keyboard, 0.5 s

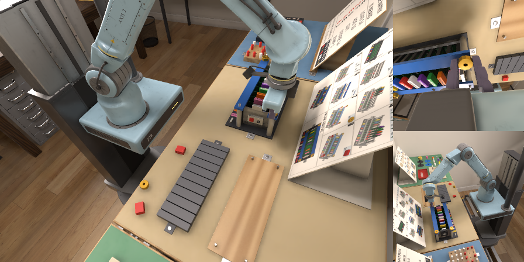R 171 456 452, 1 100 0, -46 0 -89, 24. Base. Camera 567, -9 76 65, 99 11 0

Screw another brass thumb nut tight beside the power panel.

> d6 r1 s11 e64 x24
